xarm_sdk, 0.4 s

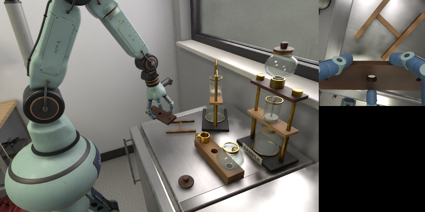R 421 83 103, 16 1 -99, -20 -98 -4, 67, tips 0 -40 146, 34 18 146, -40 23 146. Base. Camera 197 -715 589, 23 85 -48, 94 -32 -11
arm.set_servo_cartesian([420.9, 82.8, 102.9, -177.7, -9.0, -12.1])
arm.set_gripper_position(400)
arm.move_thumb(0.0, -40.0, 145.8)
arm.move_index(34.1, 17.7, 146.0)
arm.move_middle(-40.1, 22.6, 146.5)
base.move(0.0, 0.0, 0.0)

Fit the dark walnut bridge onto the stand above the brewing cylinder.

arm.set_servo_cartesian([439.5, 79.2, 150.0, -181.1, -8.4, 5.0])
arm.set_gripper_position(313)
arm.move_thumb(0.0, -36.1, 145.1)
arm.move_index(28.2, 19.0, 145.4)
arm.move_middle(-28.3, 16.8, 145.4)
base.move(-0.1, 0.2, 0.0)
